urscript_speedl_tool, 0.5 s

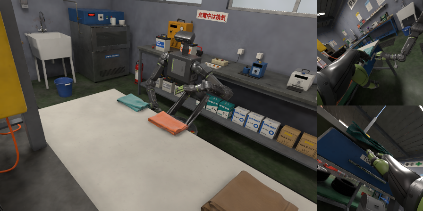R -112 868 1483, -65 35 -68, -24 -94 -25, 0, tips 64 95 80, 23 80 105, 5 84 111, -13 79 105, -32 69 91. L 235 663 1431, -44 88 20, 87 47 -15, 80, tips 15 1 124, 21 -93 125, 4 -94 125, -13 -95 122, -28 -96 107. Base. Camera 1549, 4 47 88, 100 -8 0

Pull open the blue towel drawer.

speedl(in_tool([0.004, -0.004, 0.025, 0.00, -0.01, -0.02]), a=5) # right
rq_move(255) # right
set_thumb([0.000, 0.000, 0.000]) # right
set_index([0.000, 0.000, 0.000]) # right
set_middle([0.000, 0.000, 0.000]) # right
set_ring([0.000, 0.000, 0.000]) # right
set_little([0.000, 0.000, 0.000]) # right
speedl(in_tool([0.000, 0.000, 0.000, 0.00, 0.00, 0.00]), a=5) # left
rq_move(44) # left
set_thumb([0.000, 0.000, 0.000]) # left
set_index([0.000, 0.000, 0.000]) # left
set_middle([0.000, 0.000, 0.000]) # left
set_ring([0.000, 0.000, 0.000]) # left
set_little([0.000, 0.000, 0.000]) # left
set_base([0.000, 0.000, 0.000])
